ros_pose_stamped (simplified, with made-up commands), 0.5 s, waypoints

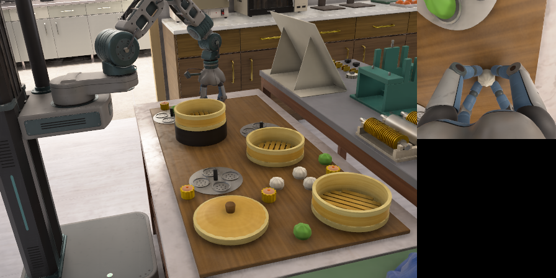R 576 156 744, 0 0 -100, 83 56 0, 33, tips 0 -25 159, 26 0 159, 0 26 159, -27 0 159. Base. Camera 225 -1367 1306, 19 89 -42, 97 -23 -5
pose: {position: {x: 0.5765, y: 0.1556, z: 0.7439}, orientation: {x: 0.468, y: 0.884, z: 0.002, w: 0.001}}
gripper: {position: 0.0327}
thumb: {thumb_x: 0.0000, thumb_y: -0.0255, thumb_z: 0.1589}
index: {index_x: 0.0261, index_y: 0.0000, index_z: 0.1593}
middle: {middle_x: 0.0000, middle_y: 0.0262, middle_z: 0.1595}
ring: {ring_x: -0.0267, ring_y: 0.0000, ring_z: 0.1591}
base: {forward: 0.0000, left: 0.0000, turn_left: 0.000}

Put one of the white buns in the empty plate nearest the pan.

pose: {position: {x: 0.5791, y: 0.1504, z: 0.7614}, orientation: {x: 0.468, y: 0.884, z: 0.001, w: 0.001}}
gripper: {position: 0.0174}
thumb: {thumb_x: 0.0000, thumb_y: -0.0216, thumb_z: 0.1558}
index: {index_x: 0.0181, index_y: 0.0000, index_z: 0.1542}
middle: {middle_x: 0.0000, middle_y: 0.0183, middle_z: 0.1544}
ring: {ring_x: -0.0187, ring_y: 0.0000, ring_z: 0.1540}
